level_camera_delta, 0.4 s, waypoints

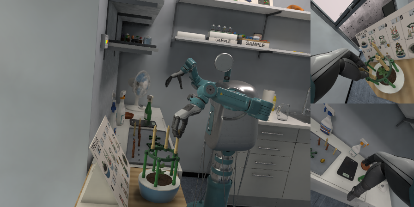R 181 260 1994, 0 100 0, -100 0 9, 96, tips 15 -12 123, 21 106 124, 4 106 125. L 137 330 1021, -7 100 0, 75 5 66, 6, tips 16 -36 125, 22 -57 126, 4 -56 124. Base. Camera 607, 2 20 98, 99 -12 0

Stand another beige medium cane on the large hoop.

L500496500500500500513t500506499i500493500m500492500 B500500500
